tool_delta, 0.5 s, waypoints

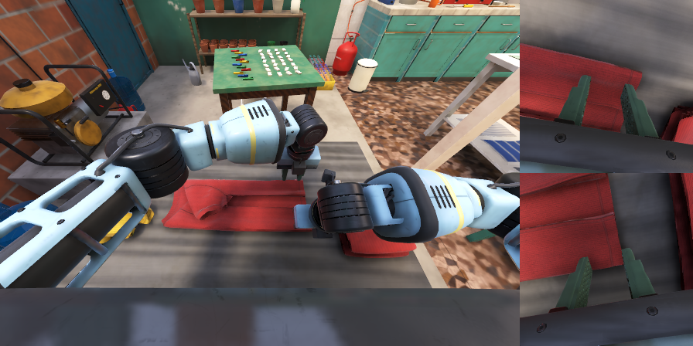R 131 452 187, -1 95 30, 100 0 2, 37. L 102 446 334, 0 100 8, 100 0 0, 37. Base. Head 0 52. Camera 507, 0 79 61, 100 0 0

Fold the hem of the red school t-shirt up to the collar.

R495491521500500501500 L498520526500501499500 B500500500 E500500
